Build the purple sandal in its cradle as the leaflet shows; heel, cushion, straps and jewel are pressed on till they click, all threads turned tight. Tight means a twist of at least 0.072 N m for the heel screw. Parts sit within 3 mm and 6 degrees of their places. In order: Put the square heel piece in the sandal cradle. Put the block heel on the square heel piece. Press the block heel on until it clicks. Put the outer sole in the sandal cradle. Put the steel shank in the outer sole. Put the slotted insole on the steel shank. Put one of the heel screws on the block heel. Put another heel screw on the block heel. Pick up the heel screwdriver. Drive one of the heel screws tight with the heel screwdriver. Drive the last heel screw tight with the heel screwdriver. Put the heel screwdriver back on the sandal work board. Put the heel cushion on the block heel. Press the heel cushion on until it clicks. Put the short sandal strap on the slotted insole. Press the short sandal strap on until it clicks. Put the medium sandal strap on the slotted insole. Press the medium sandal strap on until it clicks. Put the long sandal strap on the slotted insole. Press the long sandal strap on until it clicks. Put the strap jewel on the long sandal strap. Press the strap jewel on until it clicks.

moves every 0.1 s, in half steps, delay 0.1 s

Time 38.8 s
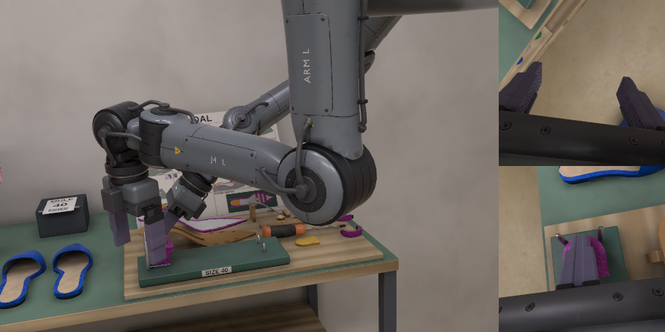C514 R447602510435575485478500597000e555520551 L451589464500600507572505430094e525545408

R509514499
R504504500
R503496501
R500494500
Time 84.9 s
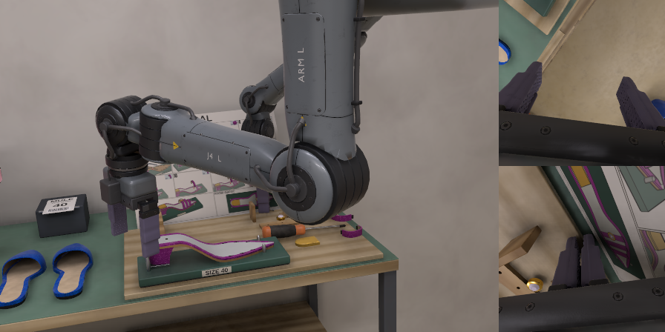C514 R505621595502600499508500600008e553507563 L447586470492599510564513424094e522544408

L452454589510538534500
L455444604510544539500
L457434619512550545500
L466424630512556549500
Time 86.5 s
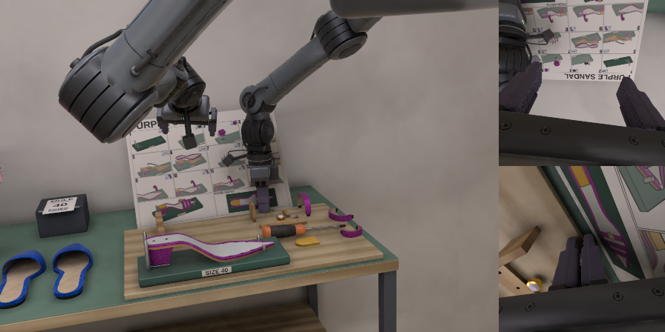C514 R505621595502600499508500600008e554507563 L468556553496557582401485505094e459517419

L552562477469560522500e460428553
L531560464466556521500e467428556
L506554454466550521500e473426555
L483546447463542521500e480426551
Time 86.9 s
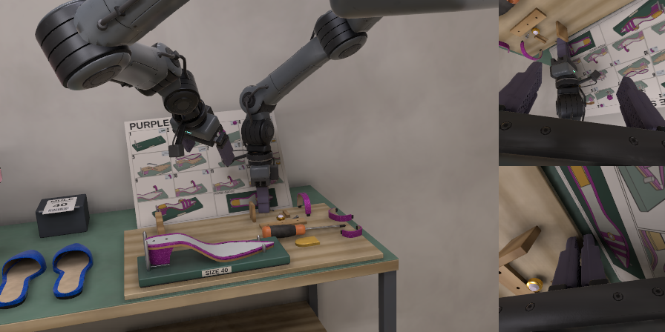C514 R505621595502600499508500600008e554507563 L477569547517576563418476551094e451501430

L461536439462534519500e485428547
L447526434462528519500e488428541
L434514433464522518500e492430536
L427500437466516517500e496434531
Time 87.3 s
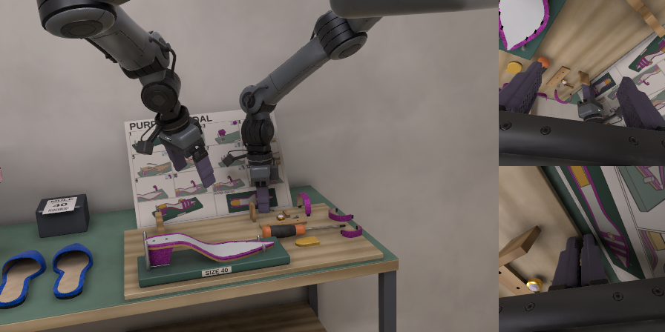C514 R505621595502600499509500600008e554507563 L467577533517592535437482576094e447485440

L424490439469512518500e498440527
L427484444472508515500e501446523
L431480451475504513500e503452519
L441478459480502510500e502458515
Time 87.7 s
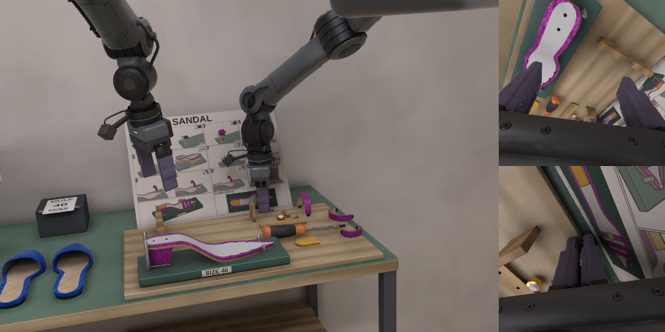C514 R505621595502600500509500600008e553507563 L450574520507599512445493583094e446472445

L450478466485502510500e501468509
L461480472488500507500e501476509
Re503502501 L475486483492500505500e504482510
L487494491495500503500
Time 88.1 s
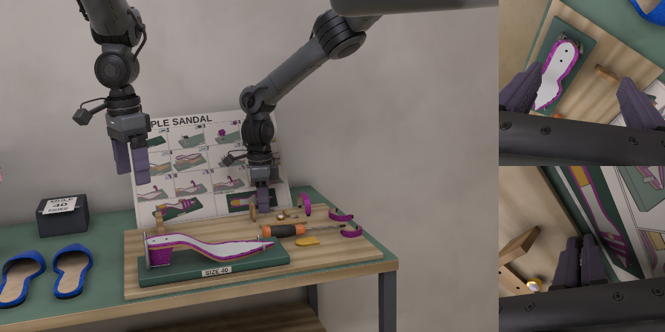C514 R505621595502600500509500600008e553507562 L440569513501600502446499584094e446464447

L498498497
hold
hold
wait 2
R498472497501500502500
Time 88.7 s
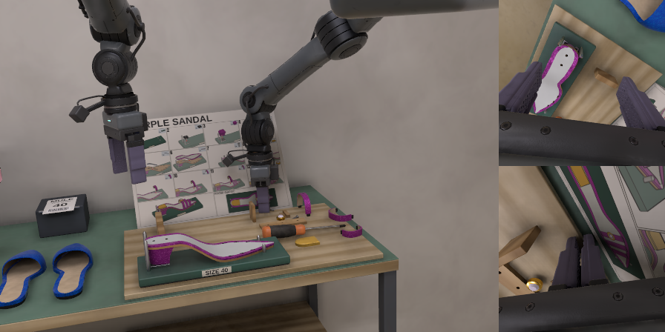C514 R505621595502600500509500600008e554507563 L439569512500600500446500584094e447463448

R495440492500500504500
R489416486498498508500
R478408469497496514500
R471410462499496517500
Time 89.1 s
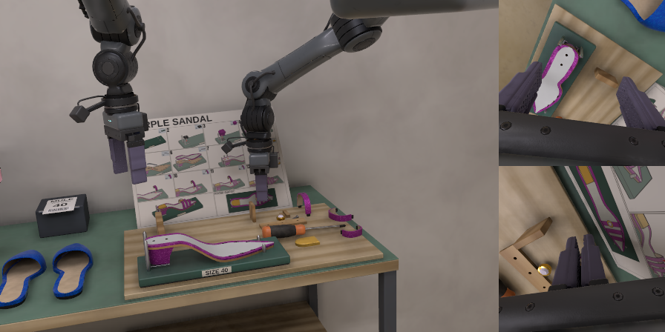C514 R504609593498600500508500600008e566504573 L439569512500600500446500584094e447463448

R470414457498496520500
R465416451498496523500
R461420446496496524500
R455428441497496528500
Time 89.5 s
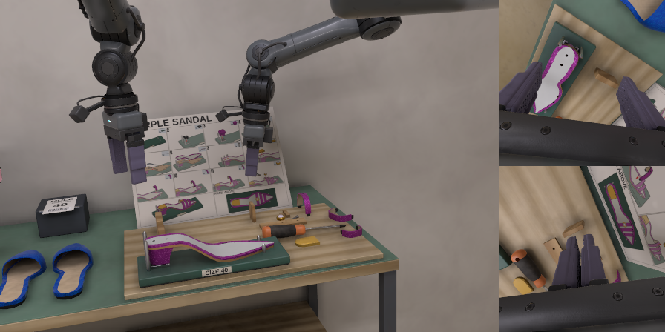C514 R497590583483599499505502600008e578499580 L439569512500600500446500584094e447463448

R452434436496494531500
R451440429497492533500
R446446426498494534500
R445454421496494535500
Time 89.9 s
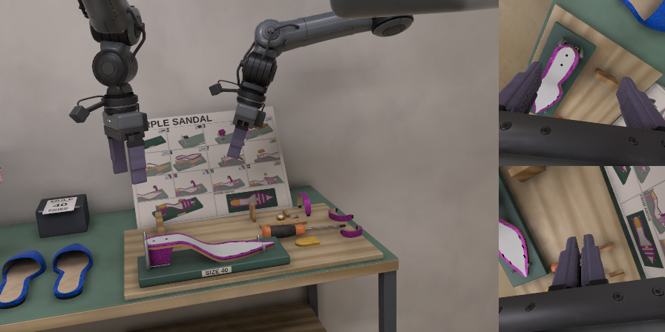C514 R486574569461592496499504600008e586498582 L439569512500600500446500584094e447463448

R442458420496492538500
R441468419497492540500
R441480414498492542500
R442492412496492543500
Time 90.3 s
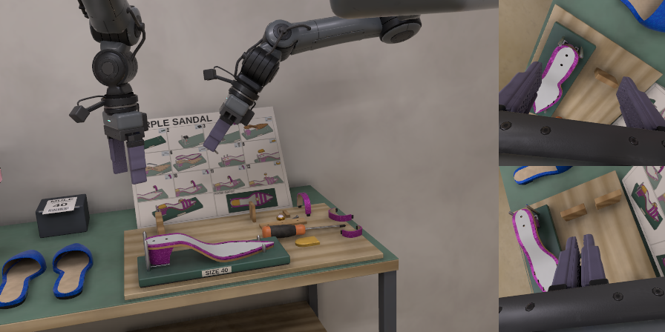C514 R474565552438578491493505600008e589503580 L439569512500600500446500584094e447463448

R441502414495494541500
R444516415497494540500
R447528420499494539500
R452542424499494536500
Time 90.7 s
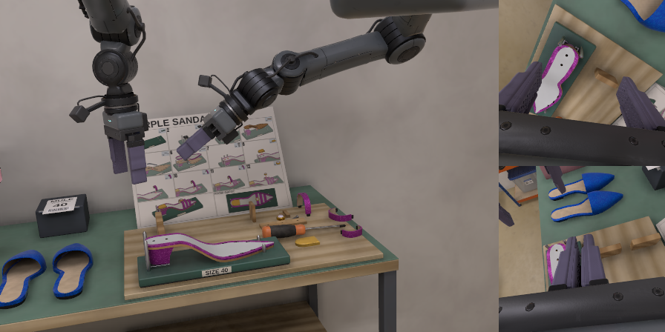C514 R461565532418555485486505599008e588514571 L439569512500600500446500584094e447463448

R456556431500494533500
R461568439499494529500
R468578449499494524500
R473580458498496520500
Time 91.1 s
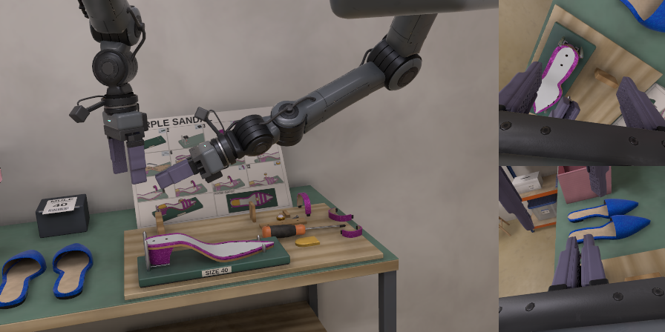C514 R451576517407533481480502598008e581527557 L439569512500600500446500584094e447463448

R480576465498498515500
R490562480501498509500
R498542494
R501522502
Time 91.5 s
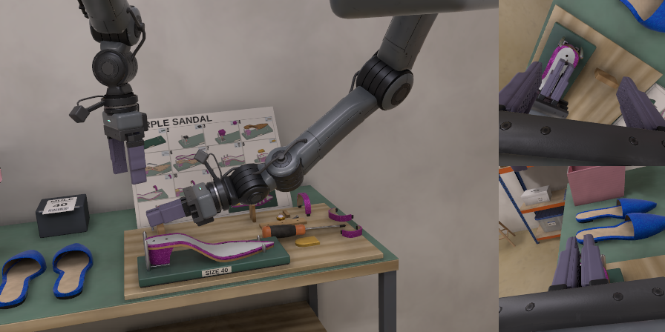C514 R446592509405521478478500597008e573534542 L439569512500600500446500584094e447463448

hold
hold
hold
R502504499
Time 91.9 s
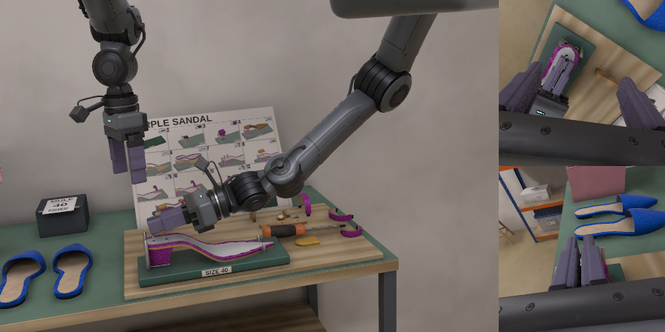C514 R446595510405521478478500597008e572534540 L439569512500600500446500584094e447463448

R501508497
R500510496
R499508498
hold
